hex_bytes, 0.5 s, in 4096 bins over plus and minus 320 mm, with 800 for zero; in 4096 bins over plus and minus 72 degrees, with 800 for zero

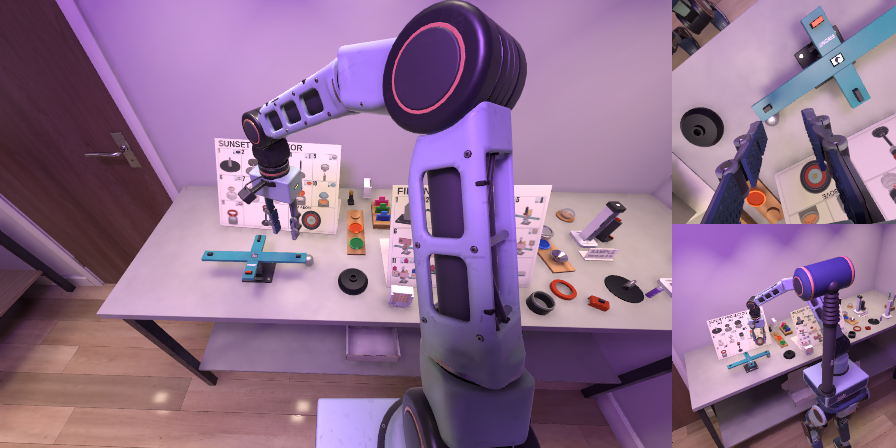R -131 505 475, -1 100 1, -93 -1 36, 43. Base. Head 0 46. Camera 695, 0 72 70, 100 0 0

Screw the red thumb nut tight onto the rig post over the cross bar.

773488773801808ABEAF6800800800800800
